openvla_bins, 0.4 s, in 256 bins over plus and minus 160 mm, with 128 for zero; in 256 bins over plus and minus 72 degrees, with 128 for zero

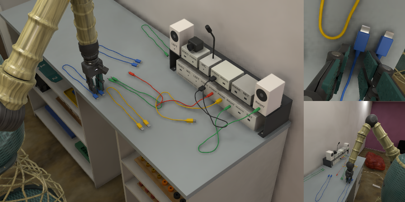R -252 -64 2033, 5 73 68, -77 47 -44, 25. Base. Camera 2202, -4 -73 -68

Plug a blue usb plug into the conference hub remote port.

129 130 128 125 130 127 57 128 128 128
